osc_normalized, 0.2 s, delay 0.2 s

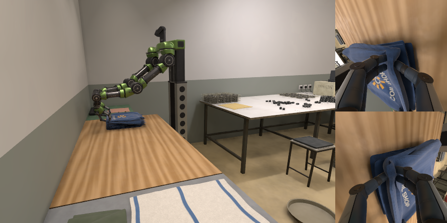R 628 -12 867, -58 5 -81, -81 10 58, 12, tips 0 -14 143, 12 15 146, -12 16 146. L 644 195 866, -58 5 -81, 73 -41 -55, 12, tips 0 14 143, 12 -15 146, -12 -15 145. Base. Camera 748 1911 1308, -35 -91 -22, -93 37 -2

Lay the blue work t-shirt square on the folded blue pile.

[0.008, 0.000, 0.008, 0.001, -0.007, 0.000, 0.26, 0.000, -0.011, -0.003, 0.000, 0.010, 0.000, 0.000, 0.014, 0.000, 0.009, -0.003, 0.006, 0.001, -0.007, 0.000, 0.24, 0.000, 0.027, -0.005, 0.000, -0.015, -0.001, 0.000, -0.013, 0.000, 0.000, 0.000, 0.000]
